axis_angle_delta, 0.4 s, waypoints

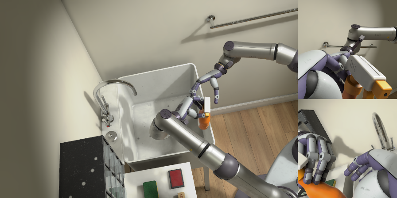R 510 13 587, -42 78 -47, 86 50 6, 78, tips 17 3 137, 27 99 138, 5 98 138, -16 99 134. L 471 76 634, -57 -51 -64, -50 84 -22, 21, tips 17 -31 137, 24 -69 138, 6 -69 138, -13 -65 132. Camera 104 646 1864, 42 -33 -84, -79 -58 -16

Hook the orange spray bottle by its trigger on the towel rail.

right position: -2.6 5.1 -3.2; rotation: 0.51 -0.51 0.69 2.2; gripper: 6.7; thumb: 0.0 0.6 0.0; index: 0.0 -0.5 0.0; middle: 0.0 -0.7 0.0; ring: 0.0 -0.7 0.0
left position: 0.0 0.0 0.1; rotation: -0.21 -0.98 -0.01 0.1; gripper: 0.6; thumb: 0.2 -2.6 -0.9; index: -0.1 1.5 -0.5; middle: 0.0 1.1 -0.5; ring: 0.0 0.0 0.0
